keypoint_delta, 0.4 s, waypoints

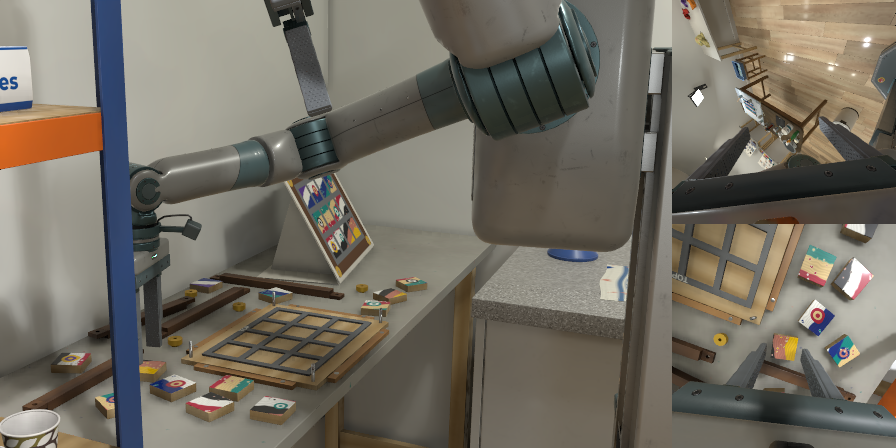R -300 492 1223, 0 100 0, -19 0 -98, 64. L -31 20 774, 22 64 -74, 20 71 67, 128. Base. Camera 539, 0 23 97, 100 -1 0

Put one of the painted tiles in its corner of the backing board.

R500526501499500500499500500 L500500500 B500500500
